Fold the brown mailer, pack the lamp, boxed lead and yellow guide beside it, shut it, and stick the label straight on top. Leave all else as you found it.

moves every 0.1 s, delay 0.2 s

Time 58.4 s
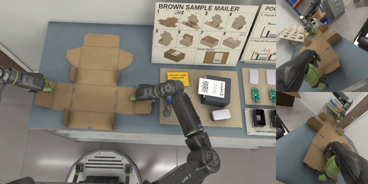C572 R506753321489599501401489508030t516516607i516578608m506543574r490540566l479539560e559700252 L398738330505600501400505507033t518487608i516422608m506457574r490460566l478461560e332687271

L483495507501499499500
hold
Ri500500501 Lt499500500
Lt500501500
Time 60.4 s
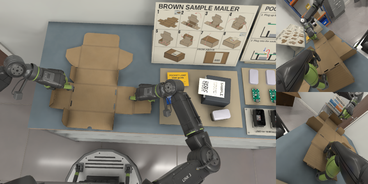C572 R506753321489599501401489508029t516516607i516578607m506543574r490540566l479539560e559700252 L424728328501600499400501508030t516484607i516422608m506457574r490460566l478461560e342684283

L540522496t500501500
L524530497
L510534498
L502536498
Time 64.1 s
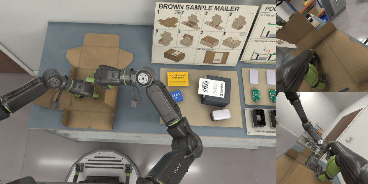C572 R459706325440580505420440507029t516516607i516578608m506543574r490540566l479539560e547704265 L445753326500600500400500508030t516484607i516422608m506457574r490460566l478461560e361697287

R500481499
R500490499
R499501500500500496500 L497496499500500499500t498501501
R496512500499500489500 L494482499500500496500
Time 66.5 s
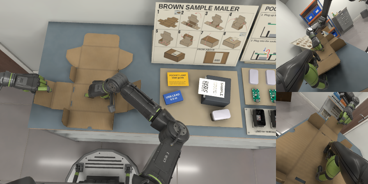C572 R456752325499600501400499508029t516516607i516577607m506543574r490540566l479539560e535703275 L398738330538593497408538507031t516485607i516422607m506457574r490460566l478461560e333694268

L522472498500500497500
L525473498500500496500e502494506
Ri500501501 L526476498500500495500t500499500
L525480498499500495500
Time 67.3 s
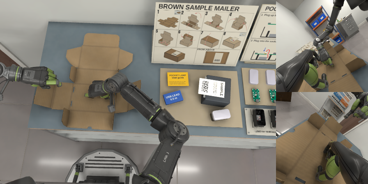C572 R456753325500600501400499508029t516516607i516578607m506543574r490540566l479539560e535703275 L418718328548588496413548507030t516484607i516422607m506457574r490460566l478461560e335692272

L501466500500500499500
L499482500
hold
hold
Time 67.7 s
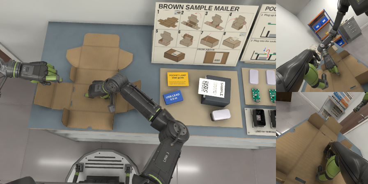C572 R456753325499600501400499508029t516516607i516578607m506543574r490540566l479539560e535703275 L422706328551586496414551507030t516484607i516422607m506457574r490460566l478461560e336690274

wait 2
Ri499502501
hold
Rt500500501 L501500499
hold
Ri499502502
hold
L497501500
L483511501500500503500e492496494
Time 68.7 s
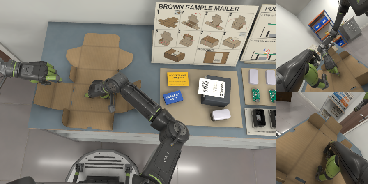C572 R456752325499600501400499508029t516516607i516578607m506543574r490540566l479539560e535703275 L422706328551586496414551507030t516484607i516422607m506457574r490460566l478461560e336690274

L467521502500500505500
L459525502501500506500
R500506499499500499500 L459526502501500506500
Rt499499500 L461527502500500506500
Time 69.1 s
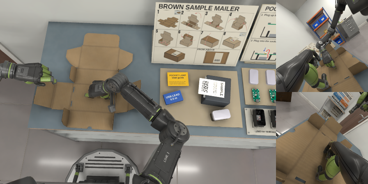C572 R456752325499600501400499508029t516516607i516578607m506543574r490540566l479539560e535703275 L412713329547588496412547507030t516484607i516422607m506457574r490460566l478461560e333689272

L463529502500500506500
L469534502500500505500
L477537501e501505497
L490536500
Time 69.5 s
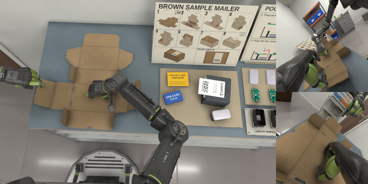C572 R456752325500600500400500508029t516516607i516577607m506543574r490540566l479539560e535703275 L395726330540592497408540507030t516484607i516422607m506457574r490460566l478461560e330689267

L502531499501500501500
L513521498
Ri499504501 L518509499
L516496499500500501500
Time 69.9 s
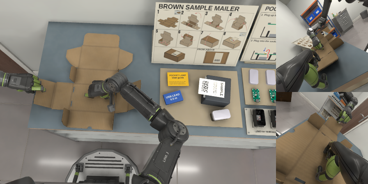C572 R456752325500600500400500508029t516516607i516577607m506543574r490540566l479539560e535703275 L392741330538592497408538507030t516484607i516422607m506457574r490460566l478461560e332693267

L512486499
Ri499504502 L511480499500500500500
L512477499500500499500
L517473499500500498500
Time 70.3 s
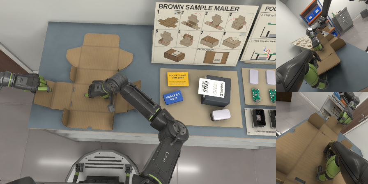C572 R456753325500600500400500508029t516516607i516577607m506543574r490540566l479539560e535703275 L398739330537593497408537507030t516484607i516422607m506457574r490460566l478461560e333694268

L522471498500500497500t500501500e499493505
L526472497500500496500
L528474498499500495500
L530478498499500493500t500500499
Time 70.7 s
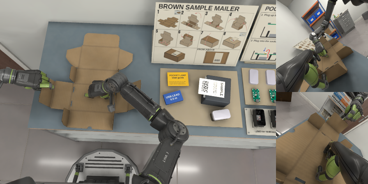C572 R456753325500600500400500508029t516516607i516577607m506543574r490540566l479539560e535703275 L406727329540591497409540507030t516485607i516422607m506457574r490460566l478461560e333692269

L531481498500500492500
Rt500499501 L532485497500500492500
Ri499505503 L531489497499499493500
L531492497499500493500e511507506
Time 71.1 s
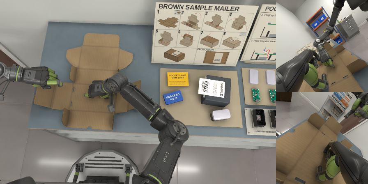C572 R456753325500600500400500508029t516516607i516577607m506543574r490540566l479539560e535703275 L420718328549587496413550507030t516484607i516422607m506457574r490460566l478461560e336693272

R501506498 L530493498500500493500e512506507
L518486499
L505478499500500498500
L499473499
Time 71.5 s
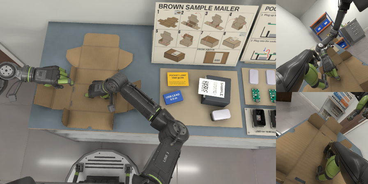C572 R456752325499600500400499508029t516516607i516577608m506543574r490540566l479539560e535703275 L433714327558582495419558506030t516484607i516422607m506457574r490460566l478461560e341696275

L499475499
Rt500499500 L499484500
R501504498
R502492497
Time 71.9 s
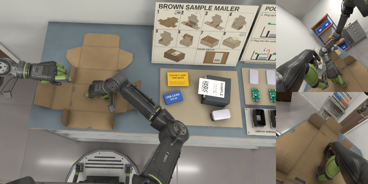C572 R456752325499600500400499508029t516516607i516577608m506543574r490540566l479539560e535703275 L433703327559581495419559506030t516484607i516422607m506457574r490460566l478461560e341693277

R504477495t500499500i499505502 L500500499500499501500
R506461489i500500499 L502500497500496506500
R510454480t500501500i501497498 L504499496499492510500
R513454473i501496498 L504499496499490512500
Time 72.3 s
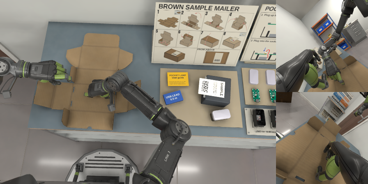C572 R457746324500600500400500508032t516515607i515582610m506543574r490540566l479539560e537702275 L433704327557582496418557505030t516484607i516422607m506457574r490460566l478461560e340692277

R516460469 L503499497499489513500
R520470464 L503499498499490513500e495479506
R523479460e532486477 L503499499499490512500
R525483457 L504499498499490512500
